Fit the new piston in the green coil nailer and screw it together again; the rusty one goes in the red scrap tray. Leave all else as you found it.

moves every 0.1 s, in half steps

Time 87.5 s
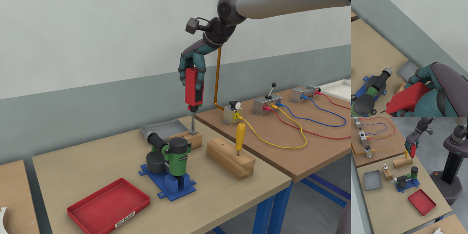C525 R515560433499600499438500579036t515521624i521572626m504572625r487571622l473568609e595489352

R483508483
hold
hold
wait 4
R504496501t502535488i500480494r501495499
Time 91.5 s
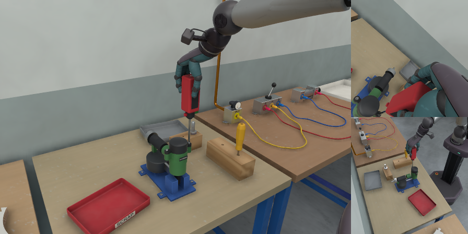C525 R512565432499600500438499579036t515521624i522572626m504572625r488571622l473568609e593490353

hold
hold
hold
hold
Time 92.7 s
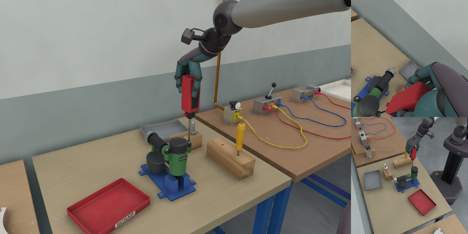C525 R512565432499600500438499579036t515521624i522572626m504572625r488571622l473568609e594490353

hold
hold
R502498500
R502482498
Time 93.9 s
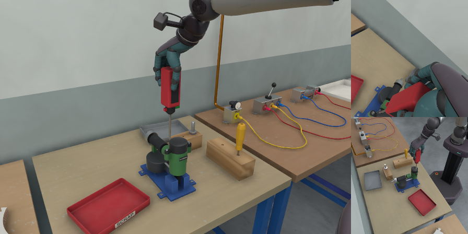C525 R497557422499600499438500579036t515521624i522572626m504572625r488572622l473568609e590490353

R484532485
hold
hold
hold
hold
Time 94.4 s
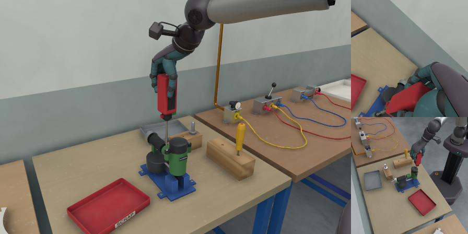C525 R495561420499600499438499579036t515521624i522572626m504572625r488572622l473568609e588491354

R506508503
R508518503
R508524503
R506522503
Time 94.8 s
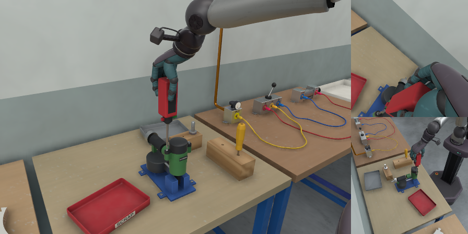C525 R496564421499600499438500579036t515521624i522572626m504572625r488572622l473568609e588491354

R504520501
R502518500
hold
hold
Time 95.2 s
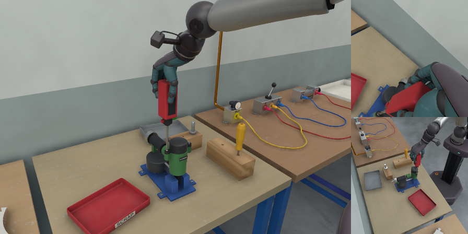C525 R495566421498600500438499579036t515521624i522572626m504572625r488572622l473568609e587491354

hold
hold
hold
hold
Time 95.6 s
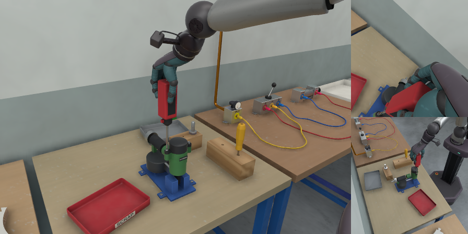C525 R495566421498600500438499579036t515521624i522572626m504572625r488572622l473568609e587491354

hold
hold
R506516499
hold
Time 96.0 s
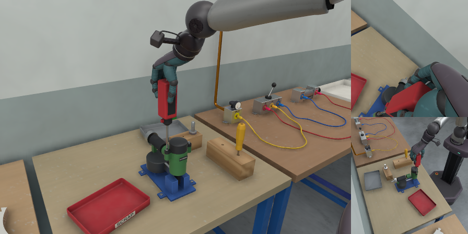C525 R495565421498600500438499579036t515521624i522572626m504572625r488572622l473568609e587491354

R506518501
R504518501
R504518501
hold
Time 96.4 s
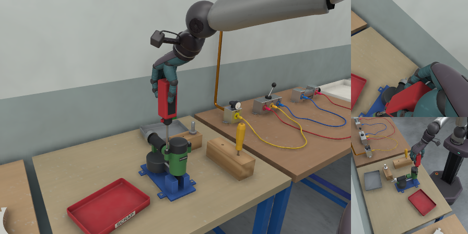C525 R495565421498600500438499579036t515521624i522572626m504572625r488571622l473568609e587491354

Rm500488496
hold
hold
hold
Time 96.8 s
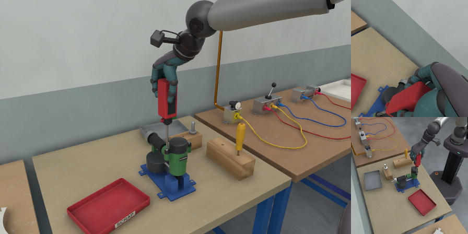C525 R495565421498600500438499579036t515521624i522572626m504572625r488571622l473568609e587491354

R506518501t502538486i499478494
hold
hold
hold
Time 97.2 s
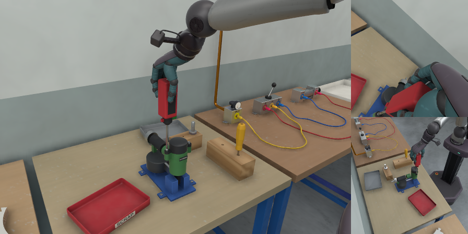C525 R495565421498600500438499579036t515521624i521572626m504572625r488571622l473568609e587491354

hold
R504518501
hold
hold
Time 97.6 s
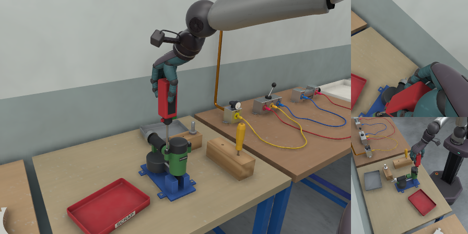C525 R495565421498600500438499579036t515521624i521572626m504572625r488571622l473568609e587491354

hold
hold
hold
hold
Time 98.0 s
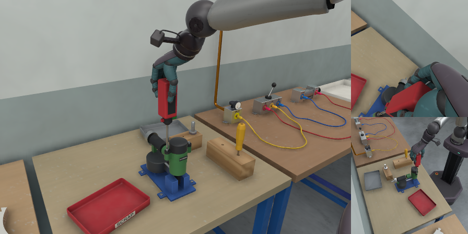C525 R495565421498600500438499579036t515521624i521572626m504572625r488571622l473568609e587491354

hold
R504516499
hold
hold
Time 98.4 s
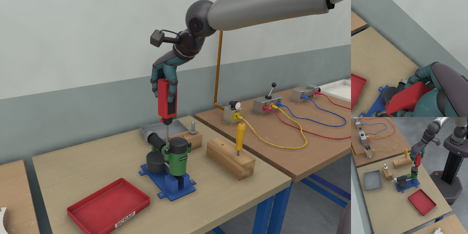C525 R495565421498600500438499579036t515521624i521572626m504572625r488571622l473568609e587491354

R506516501
hold
hold
hold
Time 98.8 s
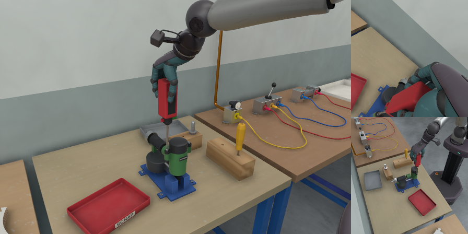C525 R495565421498600500438499579036t515521624i521572626m504572625r488571622l473568609e587491354

hold
hold
hold
hold
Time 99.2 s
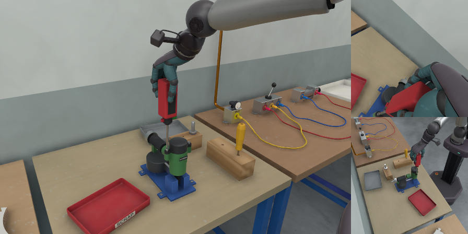C525 R495565421498600500438499579036t515521624i521572626m504572625r488571622l473568609e587491354

hold
hold
hold
hold
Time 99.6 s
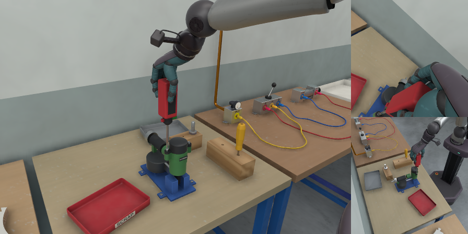C525 R495565421498600500438499579036t515521624i521572626m504572625r488571622l473568609e587491354

hold
R504514501
R504502501
R504488501
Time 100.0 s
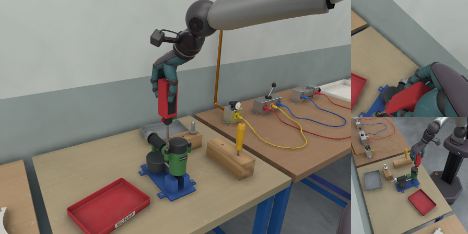C525 R495565421498600500438499579036t515521624i521572626m504572625r488571622l473568609e587491354

R506464503
R511444506t502537487
R529440523500502500500
R550456543
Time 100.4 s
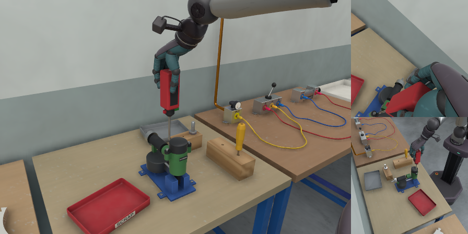C525 R498558423499600499439500579036t515521624i521572626m504572625r488571622l473568609e589491353

R572476568500502500500t502536487i498479494m501489496
R589490587500502500500
R598500595502504500500t501535488
R602508598
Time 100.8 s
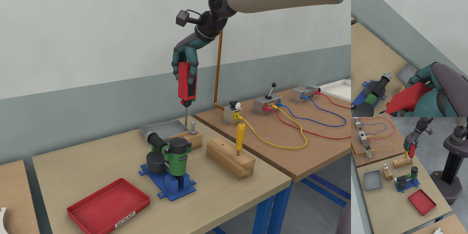C525 R511556436499600499440500580036t515521624i520572626m504572625r488571622l473568609e593490355

R600520595502504500500
R600530595500504500500
R596544593
R593552590500504498500
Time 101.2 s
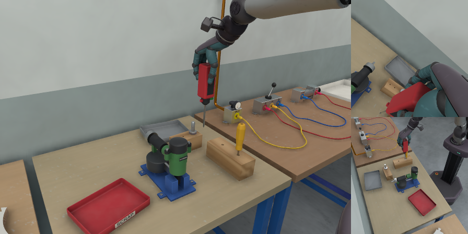C525 R527562452499600499441500581036t515521624i520572626m504572625r488571622l473568609e595491360

R591562586
R588566583502504498500
R583570578502504500500
R576572569
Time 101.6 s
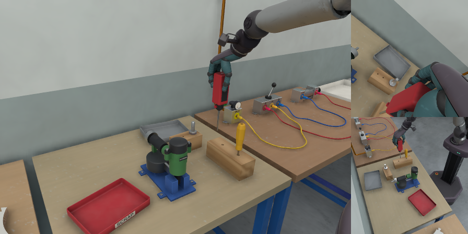C525 R541573466499600500443500582036t515521624i520572626m504572625r488571622l473568609e597494368

R558572552
R541564535
R521544518
hold
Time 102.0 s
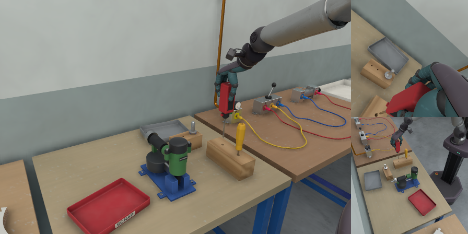C525 R547583472499600500443500582036t515521624i520572626m504572625r488571622l473568609e599497376

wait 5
R501496496
hold
hold
R502514498498500500500
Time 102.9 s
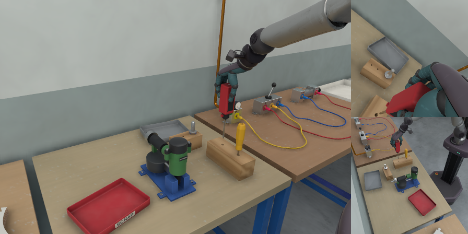C525 R548584472499600500443499582036t515521624i520572626m504572625r488571622l473568609e599497377

R502532498498500502500
R502540498
R502538498
R502536498
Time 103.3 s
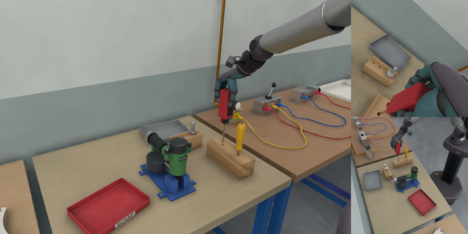C525 R548590472498600499443500582036t515521624i520572626m504572625r488571622l473568609e599498379

R502540498
R502548498
R503560496
R503564496t501536487i501479494m500489496
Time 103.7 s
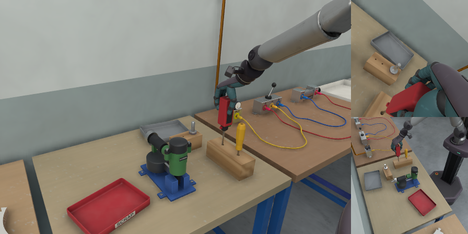C525 R548598472498600499443500582036t515521624i520572626m504572625r488571622l473568609e599501383

R500562498
R500542498
hold
hold
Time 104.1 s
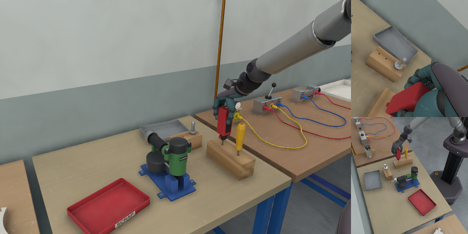C525 R548606472498600499443500582036t514521624i522572626m504572625r488572622l473568609e599503387

hold
R500498498t500527492i499484496m500491497r500496499
Rt500510498i500495499m500497499r500499500
Rt500499500i500501500m500501500r500501500l500501500
Rt500497500i500503500m500503500r500503500l500504500
Rt500496500i500505500m500505500r500505500l500506500
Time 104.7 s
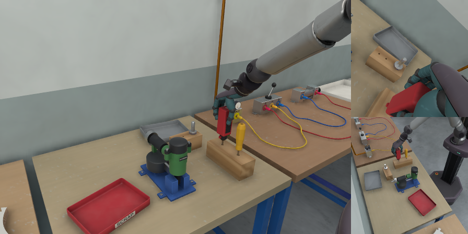C525 R548606472498600499443500583039t514519624i521573626m504573625r488573622l473569609e599503387

Rt500491500i500510500m500510500r500509500l500514500
Rt500494500i500506500m500506500r500507500
Rt501497500r500504500
R503494496t501496500i500504500m500504500r500505500l500506500
